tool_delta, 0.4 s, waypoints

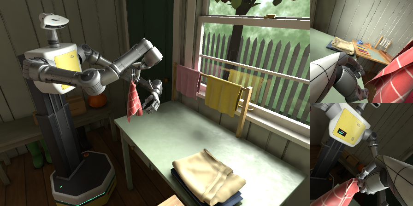R -136 410 1089, -19 97 18, -69 -26 67, 0, tips 20 55 131, 29 59 137, 5 41 130, -11 46 128. L -79 619 1106, -70 47 -54, -61 0 79, 37, tips 14 -24 134, 25 -77 135, 7 -78 135, -11 -78 131. Base. Camera 1598, -1 46 89, 100 2 0

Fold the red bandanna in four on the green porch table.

R500500500t504529481i488469485m500498499r500500500 L506500527500500500497t500499500i500500501m500502500r500501500 B500500500
